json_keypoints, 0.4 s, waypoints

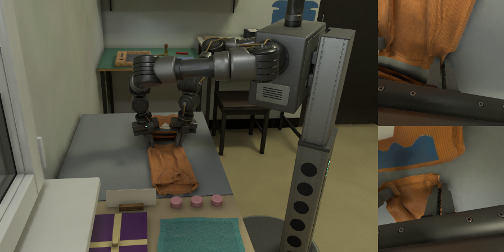R 432 158 16, 16 11 -98, -74 -64 -20, 4. L 531 233 16, -15 -11 -98, 75 64 -18, 6. Base. Camera -252 1362 770, 42 -80 -43, -88 -48 3
{"right": {"points": [412.0, 145.0, 133.7, 440.6, 166.1, 18.5, 422.7, 150.7, 13.7]}, "left": {"points": [548.2, 246.0, 133.7, 540.4, 241.2, 13.3, 521.1, 224.8, 18.0]}, "base": [0.0, 0.0, 0.000]}

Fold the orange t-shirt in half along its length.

{"right": {"points": [415.6, 148.1, 132.3, 444.9, 169.8, 17.2, 425.8, 153.4, 12.1]}, "left": {"points": [545.8, 244.4, 132.2, 537.9, 239.7, 11.9, 518.7, 223.3, 16.5]}}
